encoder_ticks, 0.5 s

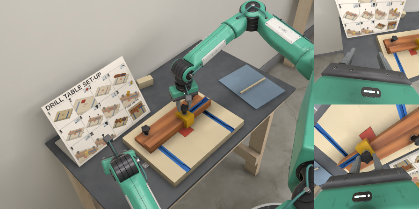R joints 101 38 -109 102 -85 77 -69, 585 -181 956, 0 -2 -100, 75 66 -1, 37. L joints 49 36 -34 98 -116 71 -9, 719 184 1019, 53 -52 -67, -71 -70 -2, 70. Torso joints 638. Base. Camera 251 759 2013, 31 -62 -72, -93 -37 -7
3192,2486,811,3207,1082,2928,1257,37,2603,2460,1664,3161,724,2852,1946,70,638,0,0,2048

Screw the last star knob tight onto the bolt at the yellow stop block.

3209,2482,788,3206,1094,2906,1990,27,2604,2459,1664,3160,725,2852,1946,70,637,0,0,2048
